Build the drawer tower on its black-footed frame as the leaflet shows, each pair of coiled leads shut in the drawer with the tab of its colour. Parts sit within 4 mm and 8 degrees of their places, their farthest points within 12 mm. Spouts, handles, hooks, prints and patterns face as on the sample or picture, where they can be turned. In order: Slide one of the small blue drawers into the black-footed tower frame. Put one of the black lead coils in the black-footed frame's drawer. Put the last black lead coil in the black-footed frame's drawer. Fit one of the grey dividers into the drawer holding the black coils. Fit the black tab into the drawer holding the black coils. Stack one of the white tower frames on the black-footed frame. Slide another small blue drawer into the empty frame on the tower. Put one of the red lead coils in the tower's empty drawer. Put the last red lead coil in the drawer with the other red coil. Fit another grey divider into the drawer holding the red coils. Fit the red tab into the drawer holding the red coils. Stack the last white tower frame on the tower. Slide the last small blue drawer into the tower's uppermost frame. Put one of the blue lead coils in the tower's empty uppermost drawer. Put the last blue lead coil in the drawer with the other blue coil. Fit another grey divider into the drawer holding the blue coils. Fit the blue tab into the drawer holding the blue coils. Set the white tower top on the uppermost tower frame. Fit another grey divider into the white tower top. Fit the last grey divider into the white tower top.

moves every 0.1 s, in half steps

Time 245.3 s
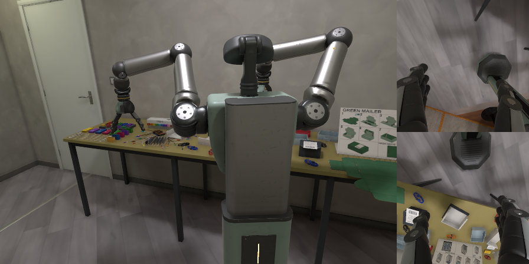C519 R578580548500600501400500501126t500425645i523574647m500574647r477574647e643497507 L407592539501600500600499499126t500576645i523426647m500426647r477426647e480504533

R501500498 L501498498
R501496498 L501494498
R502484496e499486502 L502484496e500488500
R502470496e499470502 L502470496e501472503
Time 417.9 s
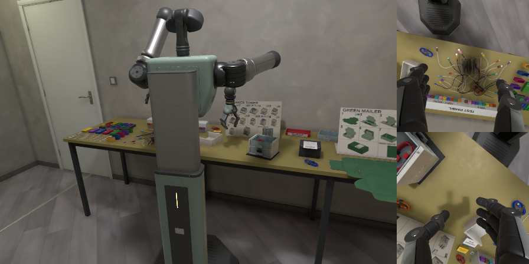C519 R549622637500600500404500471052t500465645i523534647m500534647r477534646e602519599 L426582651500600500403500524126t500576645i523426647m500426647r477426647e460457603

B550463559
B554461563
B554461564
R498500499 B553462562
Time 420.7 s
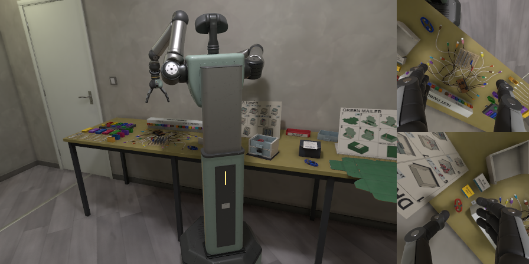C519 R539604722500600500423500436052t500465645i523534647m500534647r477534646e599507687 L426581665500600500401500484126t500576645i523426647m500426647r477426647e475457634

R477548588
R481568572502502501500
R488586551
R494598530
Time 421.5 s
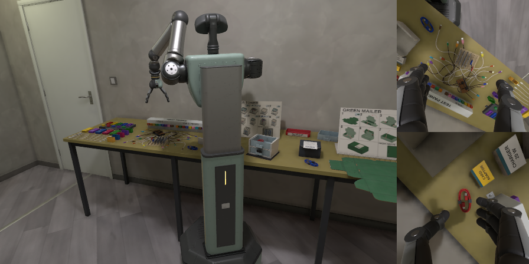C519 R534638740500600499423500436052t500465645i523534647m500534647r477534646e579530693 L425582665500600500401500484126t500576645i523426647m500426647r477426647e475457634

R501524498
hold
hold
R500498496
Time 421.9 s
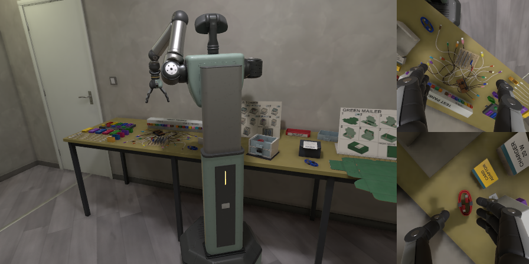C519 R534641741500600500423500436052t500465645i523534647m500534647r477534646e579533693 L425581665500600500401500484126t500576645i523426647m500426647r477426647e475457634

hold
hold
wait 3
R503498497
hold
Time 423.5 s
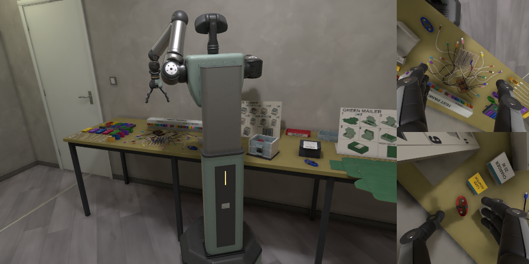C519 R537632731500600500423500436071t500455645i523543647m500544647r477543646e589524692 L425582665500600500401500484126t500576645i523426647m500426647r477426647e475457634

R511498463
R505498483
hold
hold
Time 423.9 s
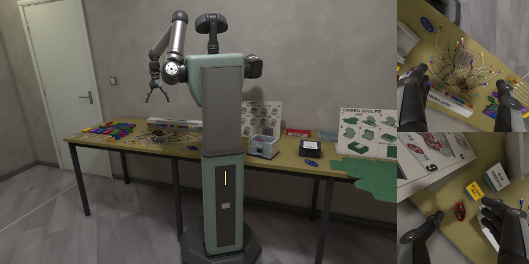C519 R538632727500600500423500436071t500455645i523544647m500544647r477544646e593524692 L426582665500600500401500484126t500576645i523426647m500426647r477426647e475457634

hold
B500501501
B496507511
B489517527
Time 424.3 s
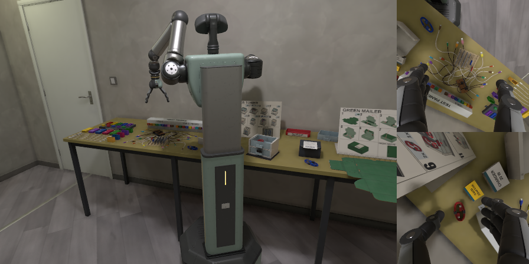C519 R537632727499600500424500436071t500454645i523544647m500544647r477544646e591524692 L424581664500600500401500483126t500576645i523426647m500426647r477426647e474457633

B482527545
B477534556
B475537560
B478534554
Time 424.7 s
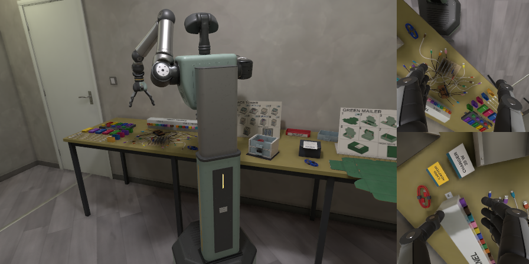C519 R501632715500600500434500425071t500454645i523544647m500544647r477544646e561524690 L400582635500600500405500468126t500576645i523426647m500426647r477426647e454457613

B483526543
B491513524
hold
hold
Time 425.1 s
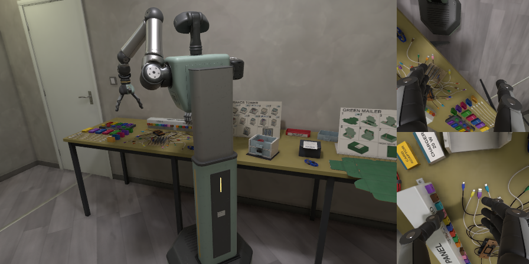C519 R483631706500600501441501419071t500454645i523544647m500544647r477544646e545524686 L389582618500600501408500460126t500576645i523426647m500426647r477426647e446457602

hold
hold
hold
hold
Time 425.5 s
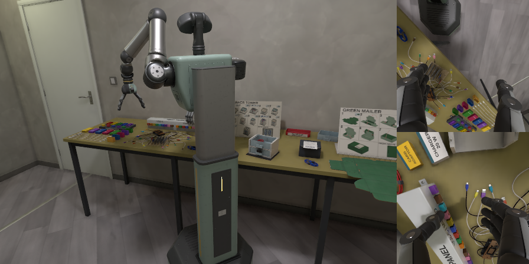C519 R485632708500600500441500419071t500454645i523544647m500544647r477544646e546524687 L390582620500600500408500460126t500576645i523426647m500426647r477426647e446457602

hold
hold
hold
hold
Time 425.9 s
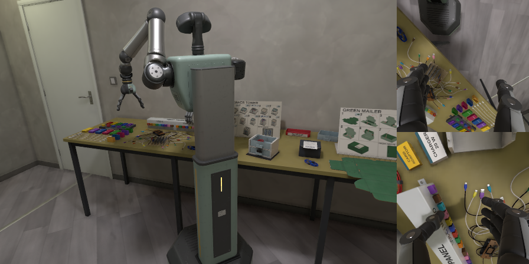C519 R484632708500600500441500419071t500454645i523544647m500544647r477544646e546524687 L390582620500600500408500460126t500576645i523426647m500426647r477426647e446457602

R515496506500502500500
R530494517
R552494532500504500500
R570494546500506500500
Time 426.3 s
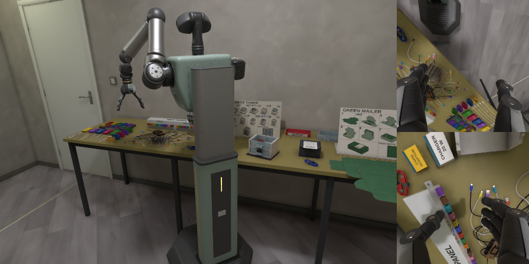C519 R490631712500600500439500420071t500454645i523544647m500544647r477544646e551523687 L390582620500600500408500460126t500576645i523426647m500426647r477426647e446457602

R580492552500510500500
R583492556500512500500
R585492557500514500500e538492496
R584492554501512498500e532494496
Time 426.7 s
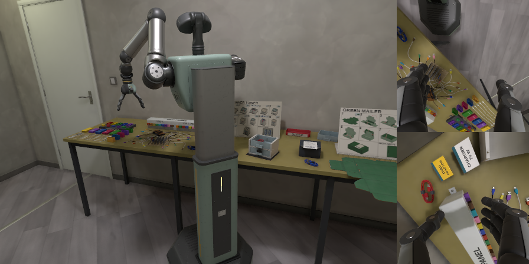C519 R508630724500600499433499426071t500454645i523544647m500544647r477544646e562522686 L390581620500600500408500460126t500576645i523426647m500426647r477426647e446457602

R583490556503512499500e536510496
R582492553500514500500e532522496
R582494553500512500500e523516497
R575494548501508498500e513506499
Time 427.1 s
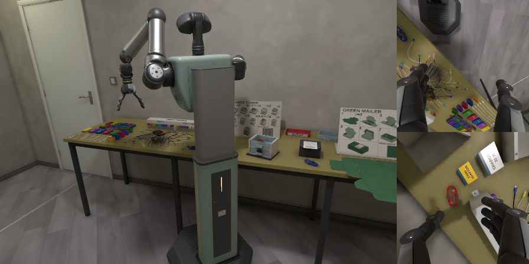C519 R526629736500600499426499432071t500454645i523544647m500544647r477544646e570524685 L390581620500600500408500460126t500576645i523426647m500426647r477426647e446457602

R558492537501506498500
R536494523
R518496509
hold
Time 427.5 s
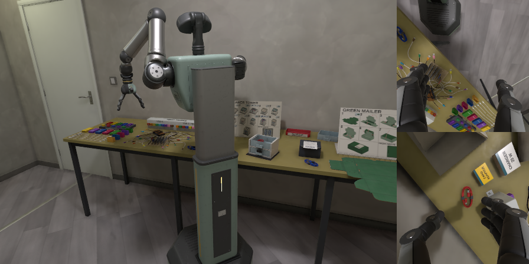C519 R536628742500600499425500434071t500454645i523544647m500544647r477544646e571525685 L390581620500600500408500460126t500576645i523426647m500426647r477426647e446457602

hold
R499498497
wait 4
R497498497
R495498496
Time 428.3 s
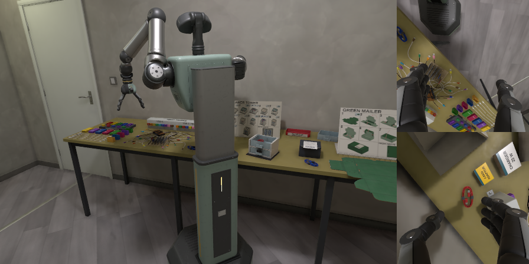C519 R536628743500600500425500434071t500454645i523544647m500544647r477544646e571525685 L390581620500600500408500460126t500576645i523426647m500426647r477426647e446457602

hold
hold
hold
R497512497
R496528498
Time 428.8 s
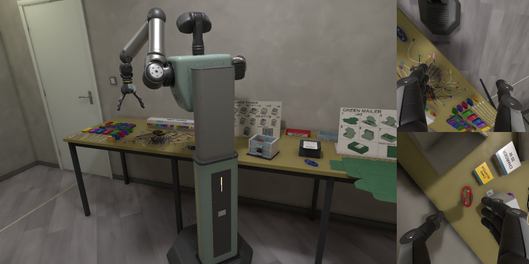C519 R535629742500600500425500434071t500454645i523544647m500544647r477544646e571525685 L390581620500600500408500460126t500576645i523426647m500426647r477426647e446457602

R494544500
R490554503502502501500
R492560503
R493558501
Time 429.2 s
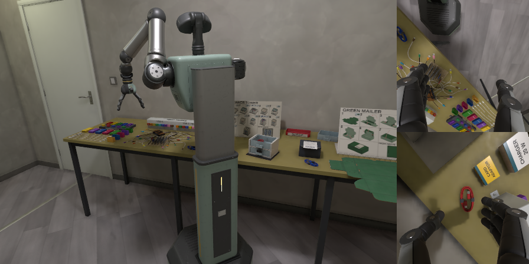C519 R533641744500600500424500435071t500454645i523544647m500544647r477544646e566533686 L390581620500600500408500460126t500576645i523426647m500426647r477426647e446457602

R493558501
R491558501
R494552500
R496542498
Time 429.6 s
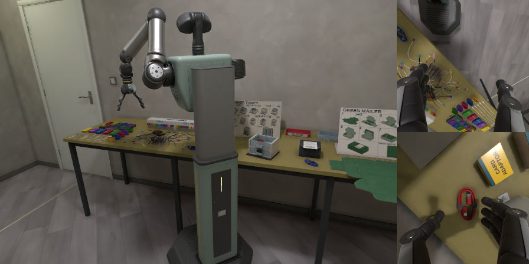C519 R532654744500600500424500435071t500454645i523544647m500544647r477544646e560542686 L390581620500600500408500460126t500576645i523426647m500426647r477426647e446457602

R499530497
R500522496
R499510497
hold
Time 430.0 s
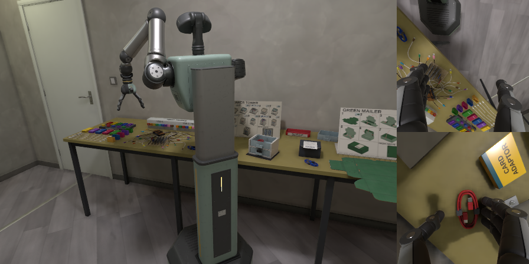C519 R532659744500600500424500435071t500454645i523544647m500544647r477544646e557546685 L390581620500600500408500460126t500576645i523426647m500426647r477426647e446457602

hold
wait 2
Rt500504500i500497500m500497500r500496500
Rt500508500i500493500m500493500r500493500
Rt500511500i500490500m500490500r500490500
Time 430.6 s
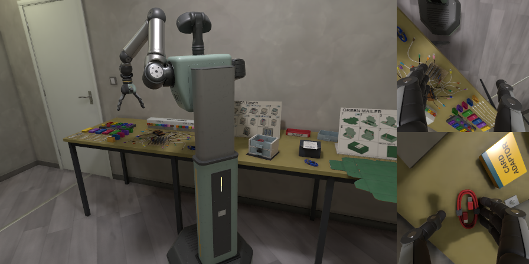C519 R532659745500600500424500435063t500459645i523540647m500540647r477539646e557546685 L390581620500600500408500460126t500576645i523426647m500426647r477426647e446457602

Rt500512500i500488500m500488500r500489500
Rt500512500i500488500m500488500r500488500
Rt500503500i500499500m500499500r500499500
Rt500512498i500494499m500494499r500494499
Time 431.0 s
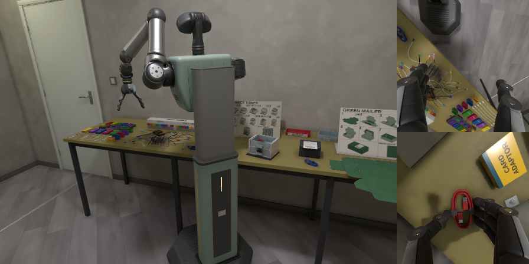C519 R532659745500600500424500435045t500468645i523530647m500531647r477530647e557546685 L390581620500600500408500460126t500576645i523426647m500426647r477426647e446457602

Rt500499500i500497500m500499500r500498500
Ri500495500m500499500r500495500
Rt500507499i500497499m500495499r500498500
Rt500519495i500493498m500491498r500493498
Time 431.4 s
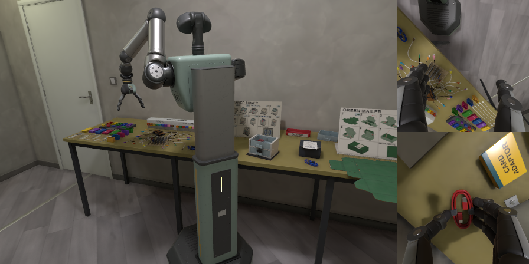C519 R532659745500600500424500435042t500470645i523528646m500529646r477526646e557546685 L390581620500600500408500460126t500576645i523426647m500426647r477426647e446457602

Rt500527491i500490497m500487497r500490497
R502488496t500523492m500488497
R502470496i500489497m500487497
R501454498t500520494i500489498
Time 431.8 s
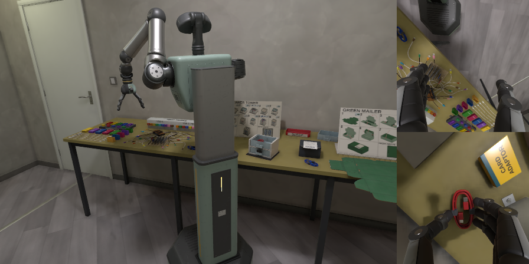C519 R532655745500600500424500435039t500472644i523528646m500529646r477526646e558544686 L390581620500600500408500460126t500576645i523426647m500426647r477426647e446457602

R500442496t500519495i500490498m500488498r500491498
R498436495t500518495m500489498
R497434497t500517495r500492498
R491436490i500491498
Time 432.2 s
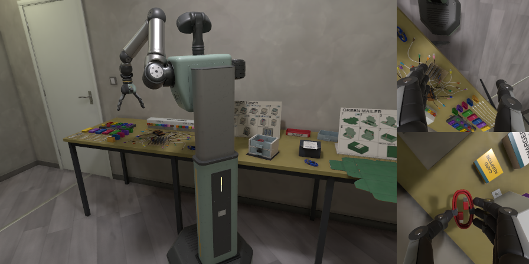C519 R531642744500600501424500435040t500472645i523528647m500529647r477526646e564536686 L390581620500600500408500460126t500576645i523426647m500426647r477426647e446457602

R480436481500504500500t500516495m500490498
R462442465500506500500i500492498r500493498
R444450447500508500500
R432462435500510500500
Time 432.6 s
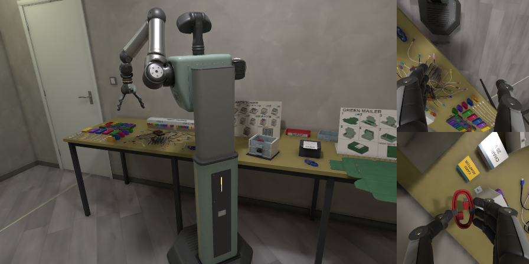C519 R522631736500600501421500439040t500472645i523528647m500529647r477526646e568529686 L390581620500600500408500460126t500576645i523426647m500426647r477426647e446457602

R427474431500512500500
R423486429498514499500t500515496
R420490426498514499500
R421492429500512500500r500493499
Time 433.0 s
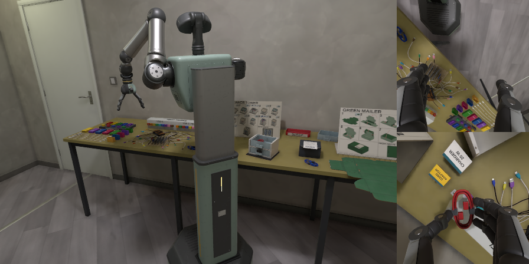C519 R505628721500600501415501447040t500472645i523528647m500529647r477526646e565528686 L390581620500600500408500460126t500576645i523426647m500426647r477426647e446457602

R422492427502510501500e459502505 Le495502502
R424494428500510500500e450500505
R423492429499512502500e443492502 Le497502503
R423494429499512502500e437486500
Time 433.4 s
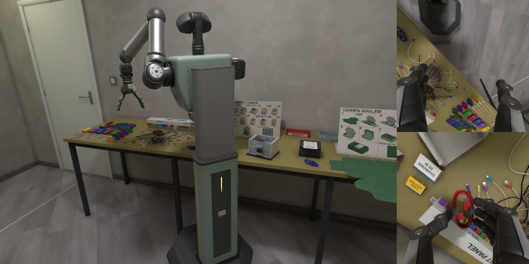C519 R488627706500600501411500454040t500472645i523528647m500529647r477526646e555527687 L390582620500600500408500460126t500576645i523426647m500426647r477426647e446457602

R425492430500514500500
R425492430500514500500
R427490431500510500500e428488492
R441490443500506500500e437482491
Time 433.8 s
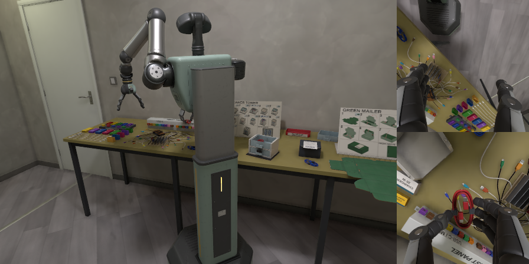C519 R472626692500600502408501462040t500472645i523528647m500529647r477526646e541526686 L390582620500600500408500460126t500576645i523426647m500426647r477426647e446457602

R458490459500504500500e456490493
R476494475
R492498488
hold
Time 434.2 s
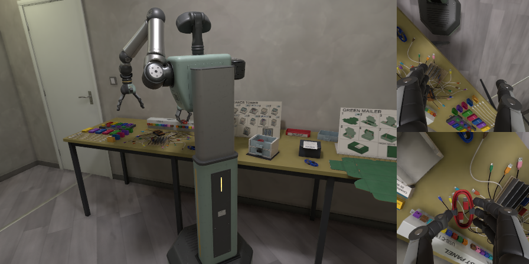C519 R467625687500600501407501463040t500472645i523528647m500529647r477526646e535524685 L390582620500600500408500460126t500576645i523426647m500426647r477426647e446457602

R503498499
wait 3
R503498499
hold
hold
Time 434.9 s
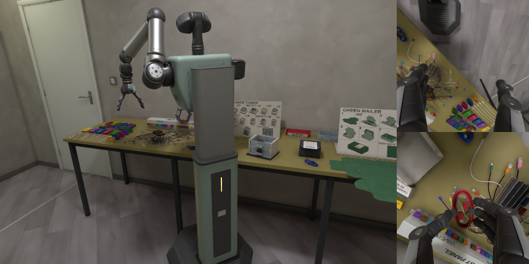C519 R468625687500600501407501463040t500472645i523528647m500529647r477526646e535524685 L390582620500600500408500460126t500576645i523426647m500426647r477426647e446457602

hold
B499500498
B497500492
B493499483
B489498473
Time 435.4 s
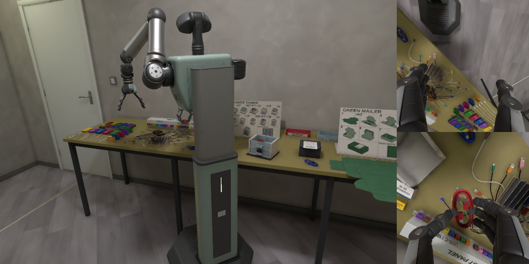C519 R471625687500600501406501466040t500472645i523528647m500529647r477526646e539524683 L392582622500600500407500463126t500576645i523426647m500426647r477426647e448457602

R505498498 B486498464
B483498455
B480497447
B477497440
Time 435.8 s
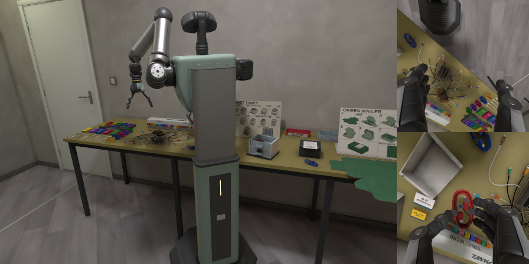C519 R492625684500600501402501478040t500472645i523528647m500529647r477526646e558524672 L405582629500600500403500475126t500576645i523426647m500426647r477426647e457457603

B475497434
B473497429
B471497425
B470497422
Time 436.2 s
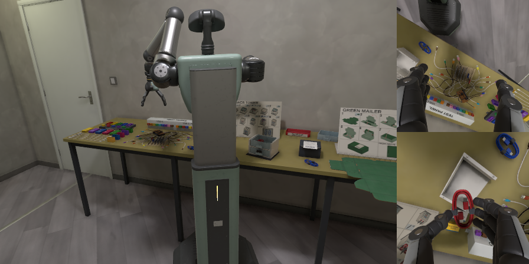C519 R524625674501600501400501499040t500472645i523528647m500529647r477526646e586524648 L427582639500600500400500496126t500576645i523426647m500426647r477426647e473457602

B469497420
B469497419
B469497419
B470497420
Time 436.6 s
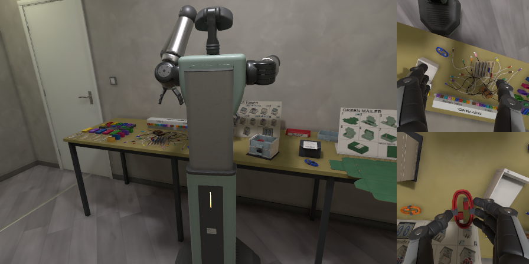C519 R557625654501600501403500523040t500472645i523528647m500529647r477526646e610524613 L454581643500600500402500520126t500576645i523426647m500426647r477426647e490457596

B470497422
B471497426
B473497430
B475497435
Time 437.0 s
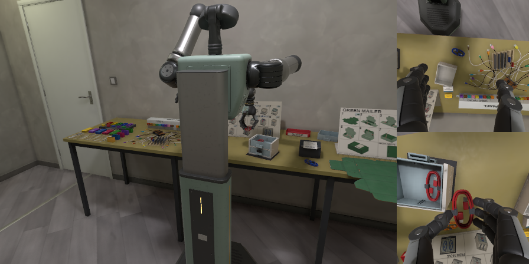C519 R582625628501600501411500545040t500472645i523528647m500529647r477526646e625524577 L480581641500600500409500542126t500576645i523426647m500426647r477426647e504457588

B478497441
B480497448
B483498457
B487498465
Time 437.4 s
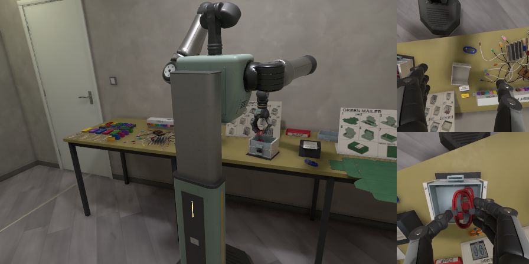C519 R596625607501600501419500558040t500472645i523528647m500529647r477526646e630524550 L497581636500600500417500556126t500576645i523426647m500426647r477426647e512457580

B490499473
B494499483
B497500492
hold
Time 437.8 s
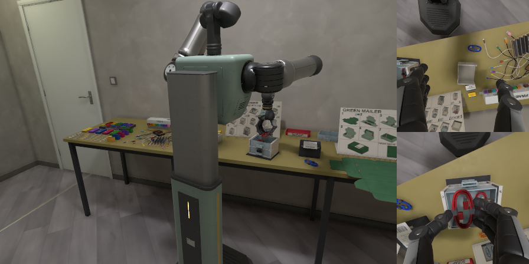C519 R600625599501600501422500563040t500472645i523528647m500529647r477526646e631524540 L503581634500600500420500560126t500576645i523426647m500426647r477426647e515457577

hold
hold
hold
hold
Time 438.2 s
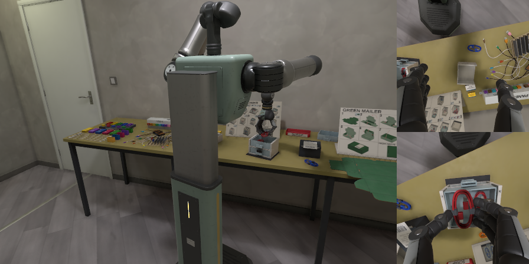C519 R600625600501600500422501563040t500472645i523528647m500529647r477526646e631524540 L503582634500600500420500560126t500576645i523426647m500426647r477426647e515457577

hold
hold
hold
hold
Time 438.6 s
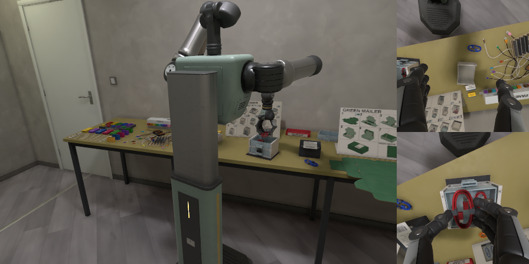C519 R600625600501600500422501563040t500472645i523528647m500529647r477526646e631524540 L503582634500600500420500560126t500576645i523426647m500426647r477426647e515457577

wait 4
R499498497
hold
hold
R505508504501498503500
